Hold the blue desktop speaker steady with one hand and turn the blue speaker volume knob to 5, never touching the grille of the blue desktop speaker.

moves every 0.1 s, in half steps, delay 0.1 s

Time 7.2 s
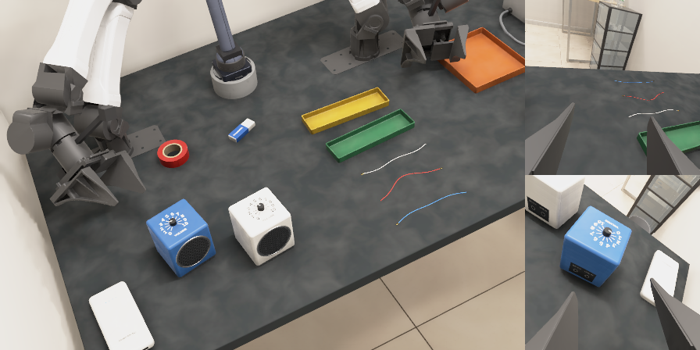C548 R416705429553553434467441426075 L564707503508522403400507493075

hold
R500500500500498502500 L498500498500502500500
R502500498500496504496 L492498492502506498493
R504498496500490508500 L483496485506512496500
R508496494499484512492 L473494475508518492488
R512494491499478516500 L464492468512526489500
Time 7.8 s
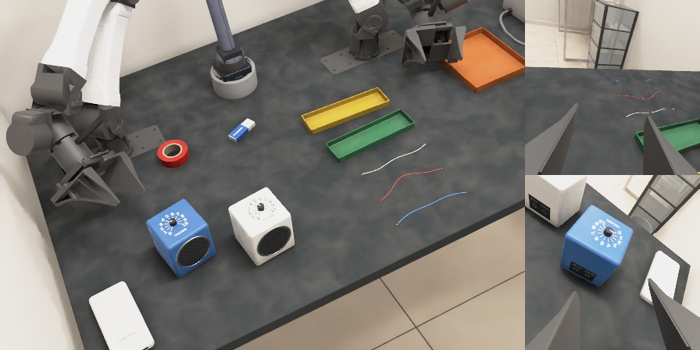C548 R416705429554555436473440425067 L561706501503524403400509499061

R516496491501474518495 L458490464513532487491
R516494493501472520500 L454490462513532485500
R516494493499472522494 L446494460513532483489
R514494495499470522500 L440496459513532483500
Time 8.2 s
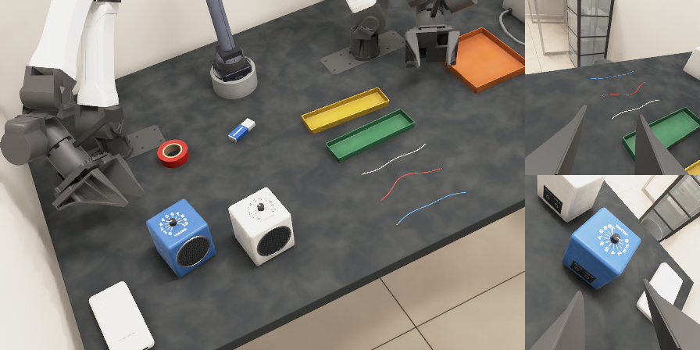C548 R419704427556562445493437422056 L553704493486532406404517520042

R514494495501470522494 L442498461511532481490
R514492497501472522500 L442498461511530483500
R514492497501472522494 L442496461511528485490
R514492495501470522500 L440492461511528485500
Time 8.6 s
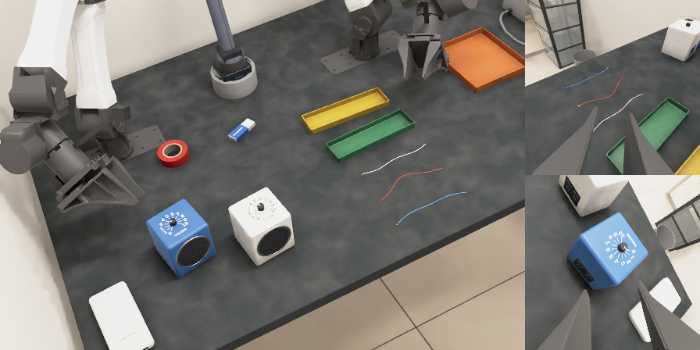C548 R422703425556570455518438424044 L540704485471542414415531543022

R516490493501470522495 L442488463511524485491
R516490495501470522500 L440490463509524484500
R516490495501472522496 L436492463507524482496
R514492493501472522500 L428494461507524480500
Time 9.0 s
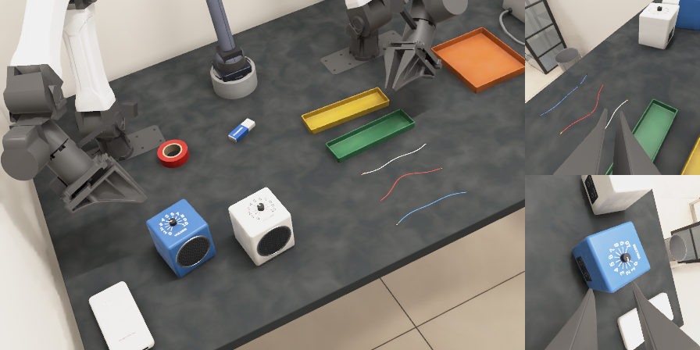C548 R425701423552579467544443430035 L527702477462552423433542561006

R512494493501470522500 L422494460505524476494
R512494493501470522500 L418494458501522476500
R512494493499470522497 L414496456499522474500
R512494493499472522500 L414496454497520472500
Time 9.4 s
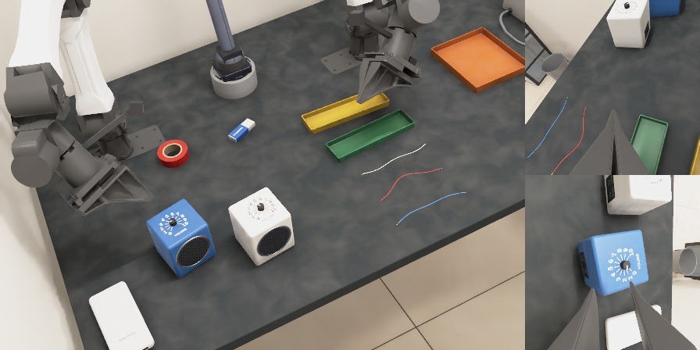C548 R428700421545586477564451441032 L511701468460559430453553571000

R512496491501472522500 L410494450495520470500
R512496491501472522500 L404494452491520468500
R512496491501470522500 L392498453491520468500
R510494492499470522500 L390500457489518468500
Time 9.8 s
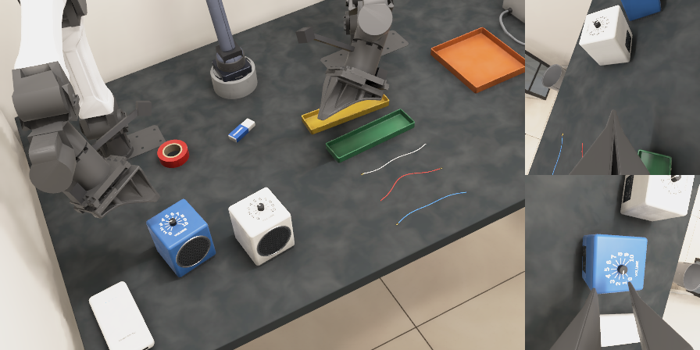C548 R430699420536592483579460453032 L494699459463562430471563572000

R512496491499472522500 L394502459487516469500
R512496493501472522500 L398504459487514471500
R512498493501472522500 L398506455487512473500
R510498492501472522500 L398506453485510475500
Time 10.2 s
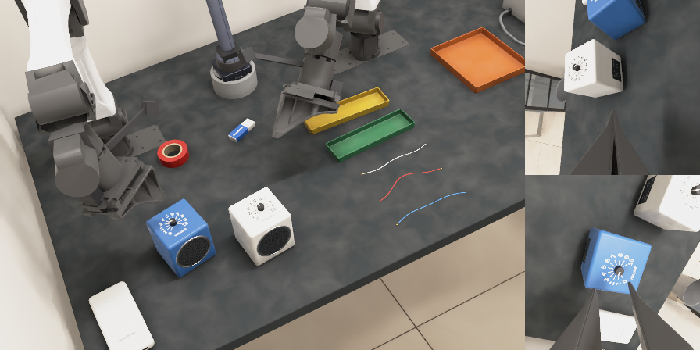C548 R432698418525596489591473470032 L474699450468562428490573567000

R510498492501470522500 L394502453483510477500
R512500489499472522500 L398502455483506479500
R510502492499474520500 L406504460483504483500
R508502496501478518500 L420508466485502487500
